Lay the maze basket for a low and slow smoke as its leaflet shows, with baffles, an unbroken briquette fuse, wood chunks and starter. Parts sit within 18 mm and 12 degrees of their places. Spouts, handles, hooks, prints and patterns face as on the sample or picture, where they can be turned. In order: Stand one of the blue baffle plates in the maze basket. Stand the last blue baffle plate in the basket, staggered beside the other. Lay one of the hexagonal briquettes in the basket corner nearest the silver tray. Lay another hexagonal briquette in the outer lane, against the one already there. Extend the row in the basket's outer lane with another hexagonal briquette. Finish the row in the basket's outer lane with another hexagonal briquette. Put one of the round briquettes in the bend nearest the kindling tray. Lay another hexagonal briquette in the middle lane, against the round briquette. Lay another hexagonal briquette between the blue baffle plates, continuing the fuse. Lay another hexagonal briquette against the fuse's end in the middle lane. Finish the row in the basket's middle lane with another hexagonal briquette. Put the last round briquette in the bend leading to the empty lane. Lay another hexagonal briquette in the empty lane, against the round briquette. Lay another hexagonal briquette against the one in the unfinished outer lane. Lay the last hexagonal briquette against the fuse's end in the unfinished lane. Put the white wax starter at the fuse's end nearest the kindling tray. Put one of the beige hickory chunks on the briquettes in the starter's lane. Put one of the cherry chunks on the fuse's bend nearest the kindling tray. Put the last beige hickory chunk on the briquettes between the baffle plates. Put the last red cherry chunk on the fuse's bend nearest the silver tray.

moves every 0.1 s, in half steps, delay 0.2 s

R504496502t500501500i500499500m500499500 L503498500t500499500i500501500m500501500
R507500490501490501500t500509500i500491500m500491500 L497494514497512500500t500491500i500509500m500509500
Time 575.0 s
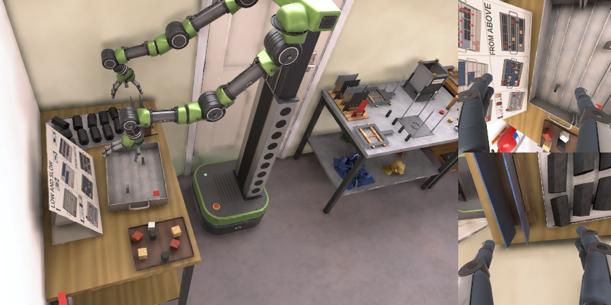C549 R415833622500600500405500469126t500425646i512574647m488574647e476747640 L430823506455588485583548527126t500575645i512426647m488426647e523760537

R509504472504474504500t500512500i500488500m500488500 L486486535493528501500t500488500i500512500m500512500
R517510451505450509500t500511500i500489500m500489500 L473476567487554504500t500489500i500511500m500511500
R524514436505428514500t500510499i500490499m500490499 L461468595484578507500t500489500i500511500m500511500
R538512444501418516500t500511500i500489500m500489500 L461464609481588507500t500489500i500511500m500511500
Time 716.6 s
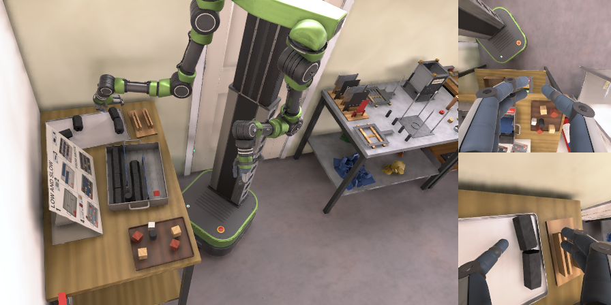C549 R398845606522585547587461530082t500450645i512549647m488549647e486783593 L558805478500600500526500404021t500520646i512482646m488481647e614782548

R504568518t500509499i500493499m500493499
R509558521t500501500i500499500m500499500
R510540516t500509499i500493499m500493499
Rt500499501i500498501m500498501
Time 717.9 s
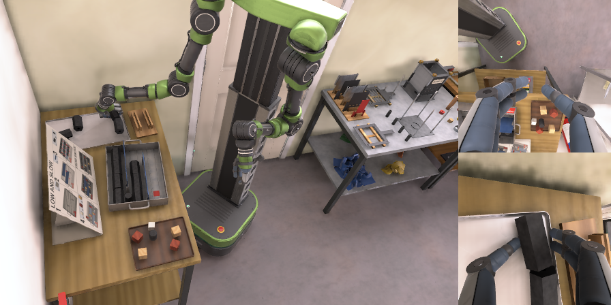C549 R397862609522585548587461531044t500471646i512531647m488531647e483783594 L558805478500600500526500404021t500520646i512482646m488481647e614782548

Ri500495500m500499500
Ri500495500
Ri500495500
Rt500505498i500498499m500496499
Rt500512497i500494498m500491498
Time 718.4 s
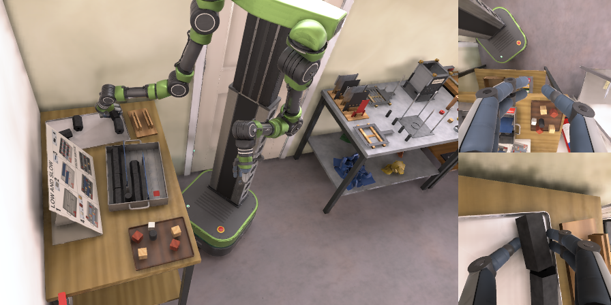C549 R397862609522585548587461531040t500471646i512526647m488530647e483783594 L558805478500600500526500404021t500520646i512482646m488481647e614782548

Rt500518495i500489497m500487497
Rt500517495i500487497m500486497
R501482501
R501456501i500487496
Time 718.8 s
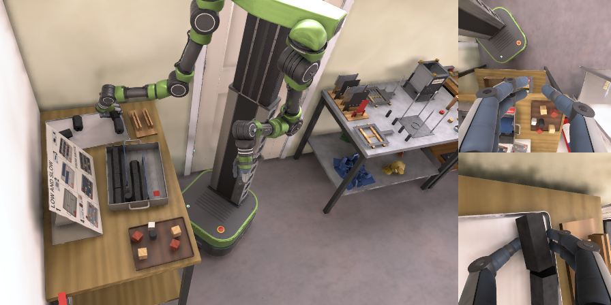C549 R397862609522585548587461531037t500474645i512526647m488529647e483783594 L558805478500600500526500404021t500520646i512482646m488481647e614782548

R504430502499494501500
R510416502500482500500
R514418503500464500500
R521434505500448500500
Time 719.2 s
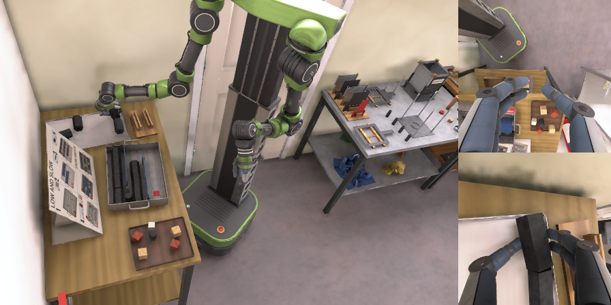C549 R397857609521585548586461532036t500474645i512526647m488529647e485783594 L558805478500600500526500404021t500520646i512482646m488481647e614782548

R522448506500436500500
R527458508500430500500
R525462506500426500500
R527464508500426500500
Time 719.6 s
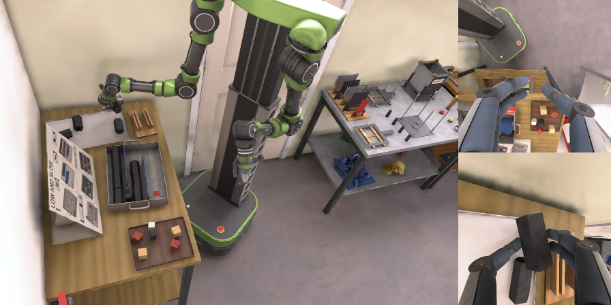C549 R399847610511585551578461548036t500474645i512526647m488529647e494785595 L558805478500600500526500404021t500520646i512482646m488481647e614782548

R525464509500426500500
R525464509500426500500
R524464508500426500500
R524464505500426500500
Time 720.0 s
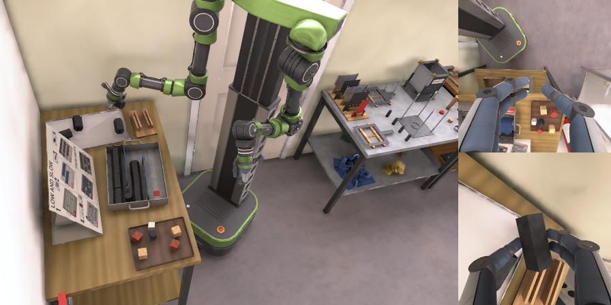C549 R403840611488586550549461578036t500474645i512526647m488529647e505785595 L558805479500600500526500404021t500520646i512482646m488481647e614782548

R525466501500426500500
R528470492500424500500
R530474480500424500500
R535480464500426500500
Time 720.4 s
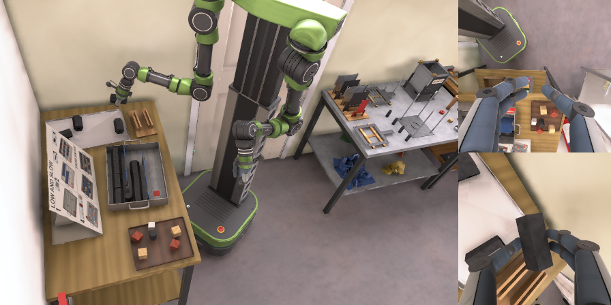C549 R407835612468586541513461591036t500474645i512526647m488529647e512785594 L558805479500600500526500404021t500520646i512482646m488481647e614782548

R538486444500426500500
R541492425500426500500
R545500405500426500500
R546504392500426500500
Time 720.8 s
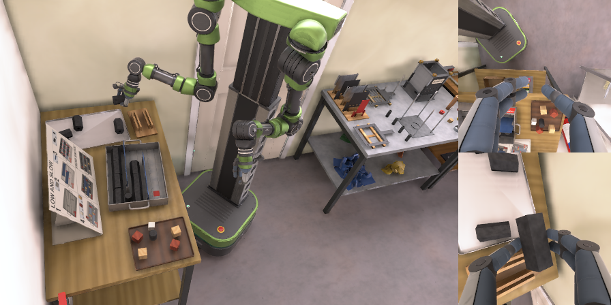C549 R411831606454585524474461588036t500474645i512526647m488529647e517784593 L558805479500600500526500404021t500520646i512482646m488481647e614782548

R550508384500426500500
R550508381499426501500
R550510381497426500500
R550510381499426499500
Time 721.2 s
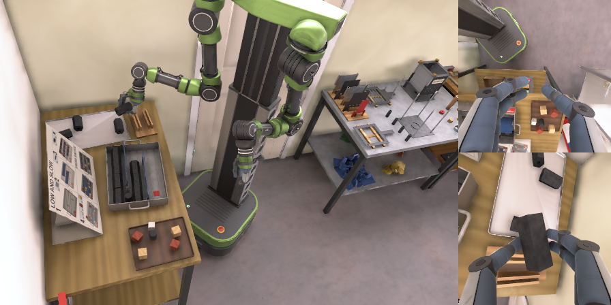C549 R418832589448585504440460570036t500474645i512526647m488529647e523783594 L559805478500600500526500404021t500520646i512482646m488481647e614782548

R550510381499424499500
R548510380499424499500
R547510381499426499500
R545510385500430500500
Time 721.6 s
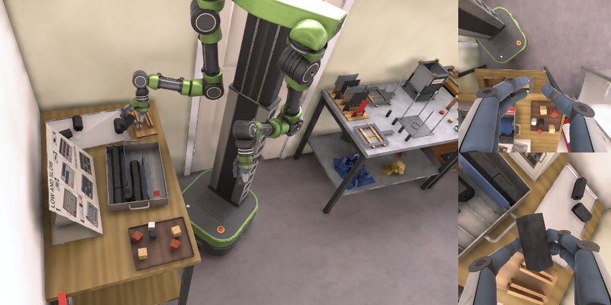C549 R426834569451585482417461539036t500474645i512526647m488529647e524783598 L559805478500600500526500404021t500520646i512482646m488481647e614782548

R538524400499438501500
R530550424500452500500
R518570452499470499500
R510576476499484499500
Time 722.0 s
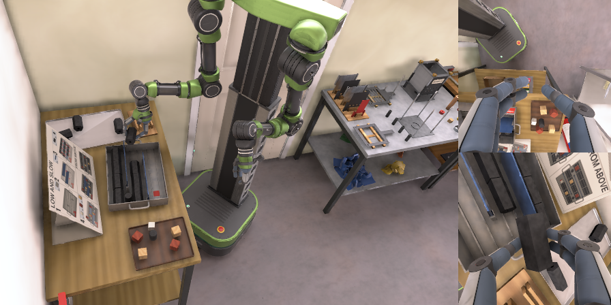C549 R434836550462585465408461504036t500474645i512526647m488529647e520784601 L559805478500600500526500404021t500520646i512482646m488481647e614782548

R506562492
R503538500
hold
hold
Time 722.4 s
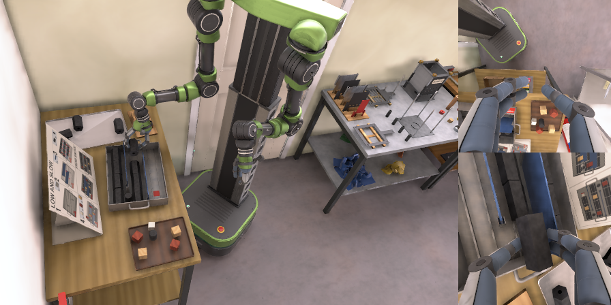C549 R436847543468586460408461491036t500474645i512526647m488529647e516784600 L558805478500600500526500404021t500520646i512482646m488481647e614782548

R501498501
hold
R501500501
R501510499500502503500
R501522499
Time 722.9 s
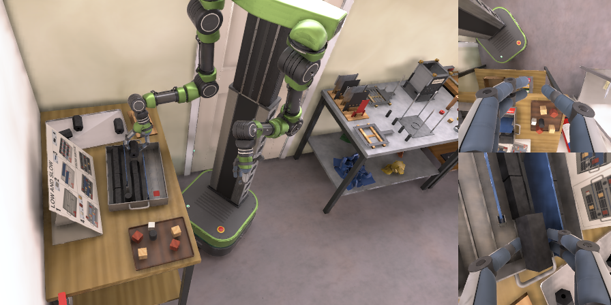C549 R436850543468585459408461491036t500474645i512526647m488529647e516784600 L559805478500600500526500404021t500520646i512482646m488481647e614782548

R501532499
R503536500501502501500
R501536501
R501536501
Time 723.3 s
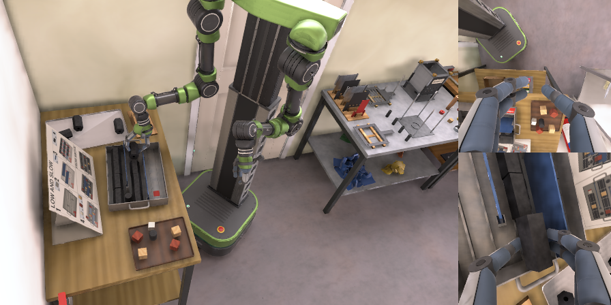C549 R436853543467585460409460492036t500474645i512526647m488529647e516784600 L559805478500600500526500404021t500520646i512482646m488481647e614782548

R501534501
R501532501
R503522503
R501512501
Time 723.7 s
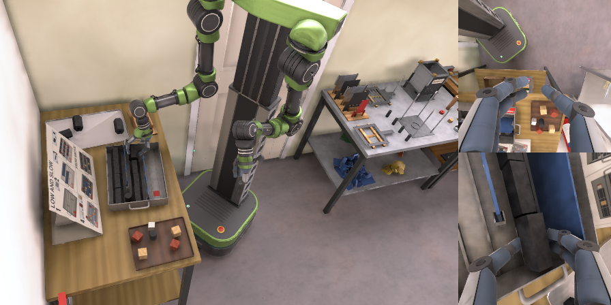C549 R436859543466585460409460492036t500474645i512526647m488529647e515784600 L559805478500600500526500404021t500520646i512482646m488481647e614782548

hold
hold
hold
Rt500511497i500490497m500489498
